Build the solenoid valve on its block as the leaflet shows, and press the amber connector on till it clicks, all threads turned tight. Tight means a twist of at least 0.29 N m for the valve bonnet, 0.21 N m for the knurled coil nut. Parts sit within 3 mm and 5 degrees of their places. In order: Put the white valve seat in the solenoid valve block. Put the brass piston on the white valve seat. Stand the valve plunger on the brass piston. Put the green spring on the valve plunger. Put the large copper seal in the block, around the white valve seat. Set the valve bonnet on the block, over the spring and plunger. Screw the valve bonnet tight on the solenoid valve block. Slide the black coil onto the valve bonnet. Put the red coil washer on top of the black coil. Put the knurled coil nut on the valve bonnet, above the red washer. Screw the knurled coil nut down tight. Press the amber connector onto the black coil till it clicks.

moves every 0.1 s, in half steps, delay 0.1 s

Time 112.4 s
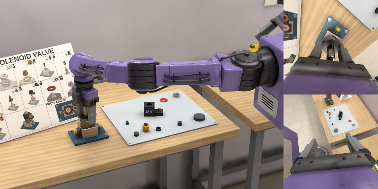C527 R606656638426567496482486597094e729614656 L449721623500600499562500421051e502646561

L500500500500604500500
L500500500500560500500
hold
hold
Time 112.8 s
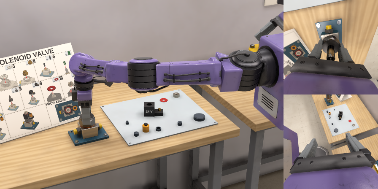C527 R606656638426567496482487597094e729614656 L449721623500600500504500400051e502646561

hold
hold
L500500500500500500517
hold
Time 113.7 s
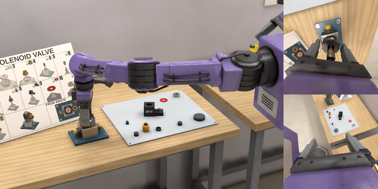C527 R606656638426567496482487597094e729614656 L449721623499600500503500400068e502646561

L500498500500366500500
L500498500500356500500
L500500500500354500500
L500500500500352500500
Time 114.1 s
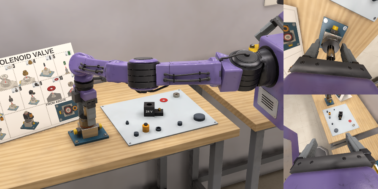C527 R606656638426567496482487597094e729614656 L449721623500600499561500421068e502646561

L500500500500352500500
L500500500500352500500
L500500500500352500500
L500500500500352500500
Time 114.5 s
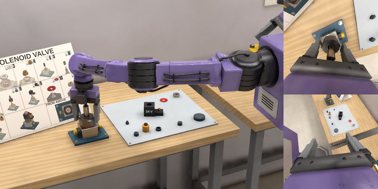C527 R606656638426567496482487597094e729614656 L449721623500600499599500489068e502646561

L500500500500352500500
L500500500500352500500
L500500500500352500500
L500500500500352500500
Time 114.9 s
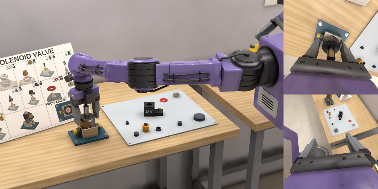C527 R606656638426567496482487597094e729614656 L449721623501600500577499564068e502646561

L502500501500352500500
L503500499500352500500
L502498501500352500500
L500498500498352499500
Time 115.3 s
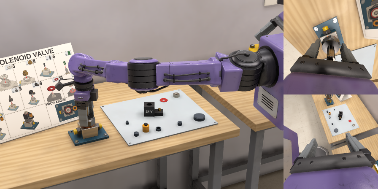C527 R606656638426567496482487597094e729614656 L449721623500600501497499600068e502646560

L500498500498352499500
L500500500498352499500
L500500500500352500500
L500500500500352500500
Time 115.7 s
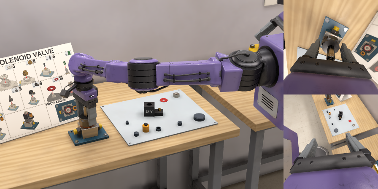C527 R606656638426567496482487597094e729614656 L449721623500600500433500574068e502646561

L500500500500352500500e499506497
L500500500500352500500
L500500500500352500500
L500500500500376500500
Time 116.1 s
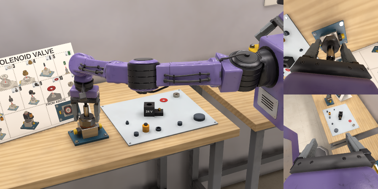C527 R606656638426567496482487597094e729614656 L449721623500600500400500503068e502647561

L500500500500418500500
hold
hold
hold
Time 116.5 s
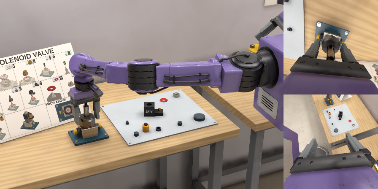C527 R606656638426567496482487598094e729614656 L449721624500600500413500451068e502647560

hold
L501498498500500500478
hold
hold
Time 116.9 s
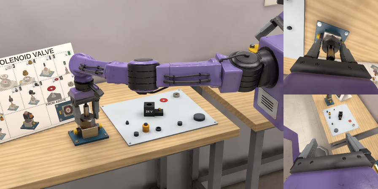C527 R606656638426567496482487598094e729614656 L449721624500600500414500450050e502647560

hold
L500498500500508500494
L500498500500546500500
L500498500500590500500
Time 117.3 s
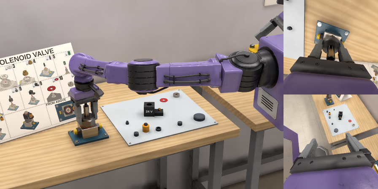C527 R606656638426567496482487598094e729614656 L449721624500600500413500451051e502647560

L500498500500628500500
L500498500500644500500
L500500500500650500500
L500500500500652500500
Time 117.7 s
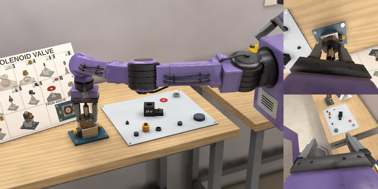C527 R606656638426567496482487598094e729614656 L449721624500600500401500514051e502647560

L501500498500652500500
L501500498500654500500
L501500498500654500500
L500500500500654500500
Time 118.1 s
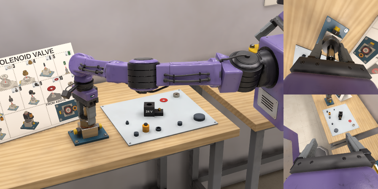C527 R606656638426567496482487598094e729614656 L449721624500600500443500582051e502646561

L500500500500652500500
L500500500500652500500
L500500500500652500500
Re499500502 L500500500500652500500e500506496
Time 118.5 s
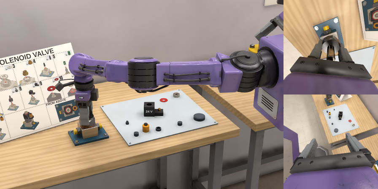C527 R606656638426567496482487597094e729614656 L449721623500600500523500597051e502646561

L500500500500652500500
L500500500500654500500
L500500500500654500500
L500500500500654500500
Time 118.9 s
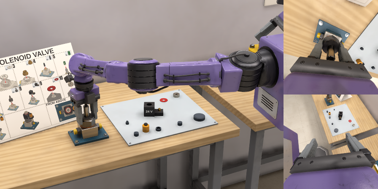C527 R606656638426567496482487597094e729614656 L449721623500600499592500540051e502647561

L500500500500652500500
L500500500500652500500
L500500500500652500500
L500500500500650500500
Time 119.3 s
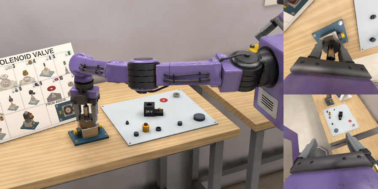C527 R606656638426567496482487597094e729614656 L449721623500600499595500469051e502646561

L500498500500630500500
L500498500500604500500
L500498500500574500500
L500498500500550500500
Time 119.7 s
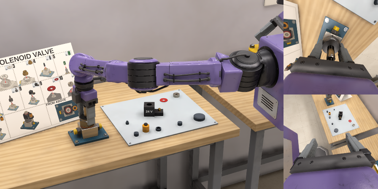C527 R606656638426567496482487598094e729614656 L449721623500600500554500416051e502646561

L500498500500532500500
L500498500500522500500
hold
hold
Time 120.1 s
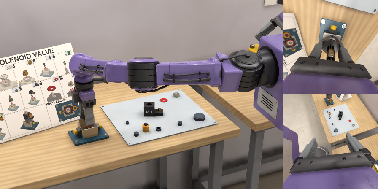C527 R606656638426567496482487598094e729614656 L449721623500600500539500408051e502646561

hold
hold
L500498500500506500512
hold
L503496499
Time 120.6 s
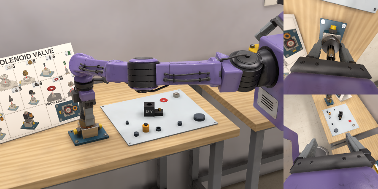C527 R606656638426567496482487597094e729614656 L449721624500600500538500407063e502646561

L503482499
L503466499
L509450504501498498500
L521444513501492496500
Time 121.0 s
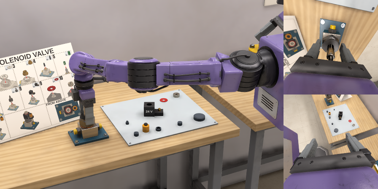C527 R606656638426567496482487597094e729614656 L449718623500600500536500407063e502645560

L551450529504476491500
L578462546509458484500
L607476562513440479500
L620486571516430476500
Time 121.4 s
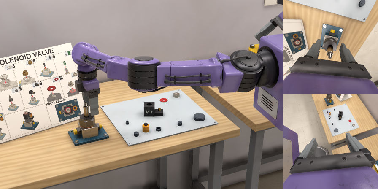C527 R606656638426567496482487597094e729614656 L457711628505600503549500413063e502645557

L628494579520426476500
L630500580524424477500
L629506581526422478500
L627510581529422481500
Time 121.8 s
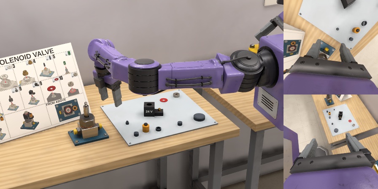C527 R606656638426567496482487597094e729614656 L474710639512598515576501435063e502646555

L621512580530424484500
L612516575530428488500
L600518568527438491500
L587524556524448494500
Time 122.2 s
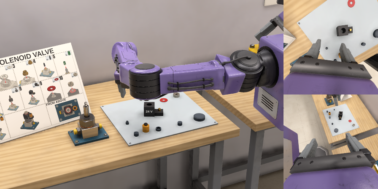C527 R606656638426567496482487597094e729614656 L493711651509594534596501471063e503648551

L567530544517464496500
L548536530
L528536517505490498500
L512530507
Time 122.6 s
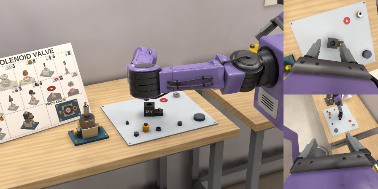C527 R606656638426567496482487597094e729614656 L505716659502590545600501494063e503648553

L504520501
hold
hold
hold
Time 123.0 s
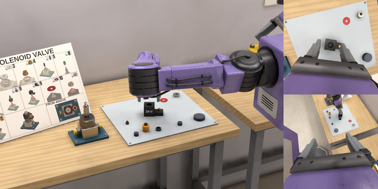C527 R606656638426567496482486597094e729614656 L506720660502589545600500496063e502647554

hold
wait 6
L500514500
L502528501
L502540501
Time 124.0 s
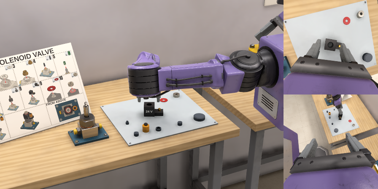C527 R606656638426567496482487597094e729614656 L506720660502589546600500496063e502648554

L502540501
L502532501
L500524500
hold
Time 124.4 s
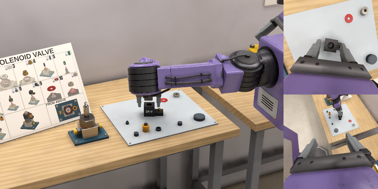C527 R606656638426567496482487598094e729614656 L507726660502589545600500496063e502648556

L500506500502500501500
hold
hold
hold
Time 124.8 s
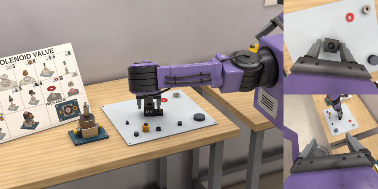C527 R606656638426567496482487597094e729614656 L507728660502589546600500496063e502648557

L500498500500500500475
hold
hold
hold
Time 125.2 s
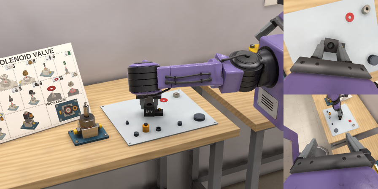C527 R606656638426567496482487597094e729614656 L507728660502589546600500496042e502648557

L500496500
L498482499500500500494
L495464496
L476444484500496500500
L452432468500490500500
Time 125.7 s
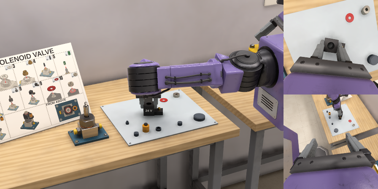C527 R606656638426567496482487598094e729614656 L506726660502589546600500496042e502648556

L425424451500484500500
L406420439500478500500e516514427
L393416434500474500500e519512430
L388416430500472500500e520510439
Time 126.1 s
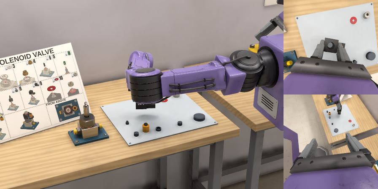C527 R606656638426567496482487597094e729614656 L497715654498589546600500503042e504650547

L386416429500472500500e519510447
L387416427500472500500
L387418427500472500500
L385422426500472500500
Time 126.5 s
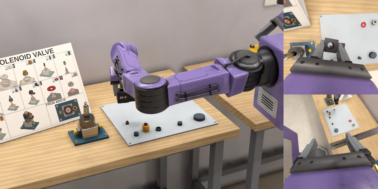C527 R606656638426567496482487597094e729614656 L479702643492589545598500518042e507651538

L385430426500474500500
L386442429500474500500
L397464435500478500500
L411486443500484500500
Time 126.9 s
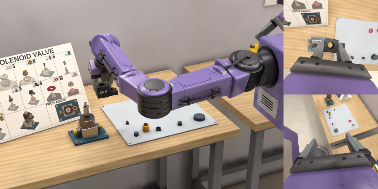C527 R606656638426567496482487597094e729614656 L461691632486589543595500531042e509652534

L438514460
L462530476
L485536490
L495532496
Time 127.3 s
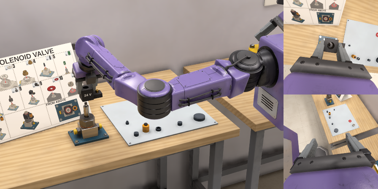C527 R606656638426567496482487597094e729614656 L450691624483589542593499538042e509652534

hold
hold
hold
hold
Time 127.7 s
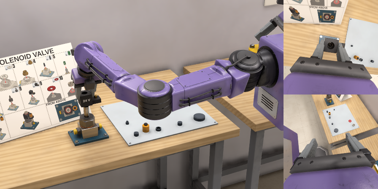C527 R606656638426567496482487598094e729614656 L449695624483589542593500538042e509653534

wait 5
L503498499
hold
hold
hold
L502502501502498501500
L504506501
L504510501
